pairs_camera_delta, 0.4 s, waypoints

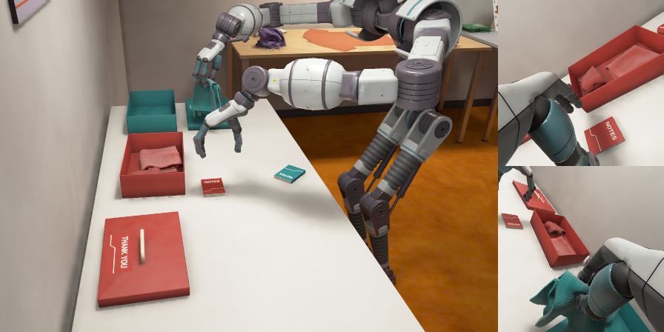R -168 -334 1848, -12 92 38, -64 21 -74, 7, tips 18 46 152, 30 73 154, 6 74 154. L -92 -55 1467, -2 88 47, 98 -9 20, 93, tips 21 -1 153, 30 -114 155, 6 -115 155. Base. Camera 789, 2 -88 -47

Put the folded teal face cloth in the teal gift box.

R: position x=-67 y=-68 z=+121 rotation rx=-4.9 ry=+20.2 rz=+17.1 grip=-7 thumb thumb_x=+6 thumb_y=+14 thumb_z=-4 index index_x=+0 index_y=-10 index_z=-4 middle middle_x=+0 middle_y=-6 middle_z=-2 | L: position x=+0 y=+0 z=+0 grip=+1 thumb thumb_x=+0 thumb_y=+0 thumb_z=+0 index index_x=+0 index_y=+0 index_z=+0 middle middle_x=+0 middle_y=+0 middle_z=+0 | base forward=+0 left=+0 turn_left=+0.0
